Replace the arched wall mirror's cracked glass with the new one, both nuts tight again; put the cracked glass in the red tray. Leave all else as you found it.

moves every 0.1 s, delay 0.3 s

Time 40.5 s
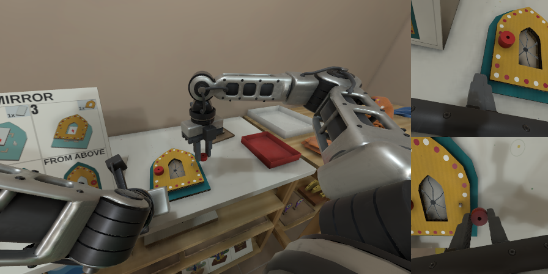C532 R500572331500600500589500546027e572520326 L463582300478574564595500533000e426492245 E463532

R515516502500535499500
R509523501500521500500
R504524500500509500500
R501520500
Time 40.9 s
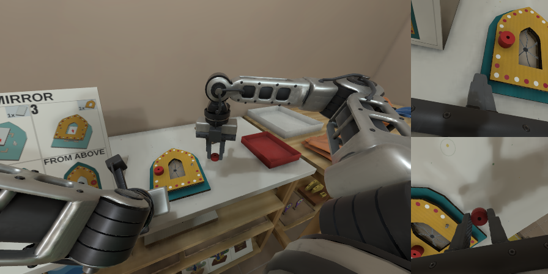C532 R510574332500600499597500476027e581523322 L463582300478574564595500533000e426492245 E463532

R500513500
R500507500500500500500
hold
hold
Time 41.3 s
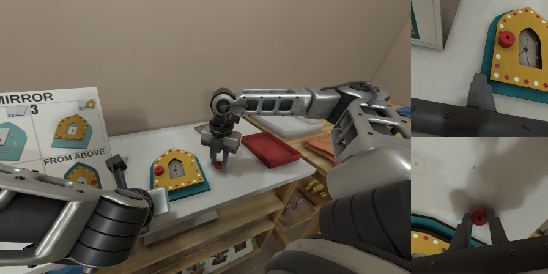C532 R512583332500600500591500458027e583526321 L463582300478574564595500533000e426492245 E463532

R500501501500500500516
hold
hold
hold
